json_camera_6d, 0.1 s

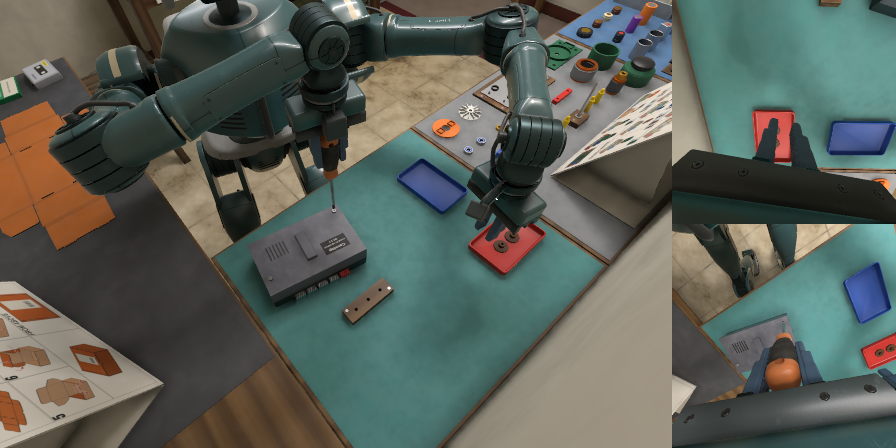R -11 -115 632, 4 55 84, 93 -34 17, 31. L 268 8 662, 5 56 83, -47 -72 51, 18. Base. Camera 676, -5 -56 -83
{"right": {"position": [-0.011, -0.115, 0.632], "rotation": [-0.377, -0.767, 0.520, 0.925, -0.338, 0.172], "gripper": 0.031}, "left": {"position": [0.268, 0.008, 0.662], "rotation": [-0.881, 0.415, -0.225, -0.470, -0.718, 0.513], "gripper": 0.018}, "base": [0.000, 0.000, 0.000]}

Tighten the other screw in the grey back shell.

{"right": {"position": [-0.011, -0.116, 0.633], "rotation": [-0.639, -0.629, 0.443, 0.768, -0.550, 0.327], "gripper": 0.001}, "left": {"position": [0.268, 0.008, 0.662], "rotation": [-0.881, 0.415, -0.225, -0.469, -0.718, 0.514], "gripper": 0.018}, "base": [0.000, 0.000, 0.000]}
